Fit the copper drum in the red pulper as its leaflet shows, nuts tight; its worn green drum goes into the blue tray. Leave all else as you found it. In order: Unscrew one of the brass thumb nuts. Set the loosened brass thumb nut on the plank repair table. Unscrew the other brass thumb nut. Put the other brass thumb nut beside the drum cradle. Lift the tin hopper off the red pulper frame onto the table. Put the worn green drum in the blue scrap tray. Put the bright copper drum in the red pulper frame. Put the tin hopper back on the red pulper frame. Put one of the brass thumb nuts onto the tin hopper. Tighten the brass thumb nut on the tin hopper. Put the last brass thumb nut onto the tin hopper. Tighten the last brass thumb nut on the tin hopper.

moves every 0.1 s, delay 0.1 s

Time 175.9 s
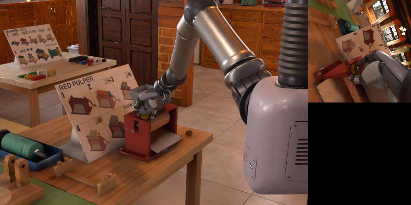C518 R493620580495598521406488532022t513515605i513563605m505536562r492534555e531524519

Rt500504500i500496500
Rt500504500i500496500
Rt500504500i500496500
Rt500505500i500498500
Rt500505500i500501500
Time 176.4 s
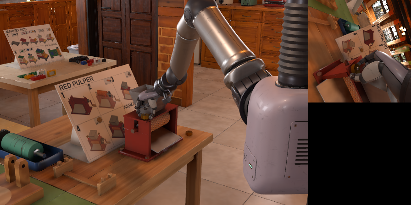C518 R493620580495598521406488532015t513520605i513560605m505536562r492534555e531524519

Rt500507498i501493498
Rt501519494i502480494m500500498r500500498
Rt503530487i505468487m500500497
Rt503532485i505467485r500500497
Rt503533485i506468485m500500497
Ri506468485m500500497r500500498
Rt503532486r500500498
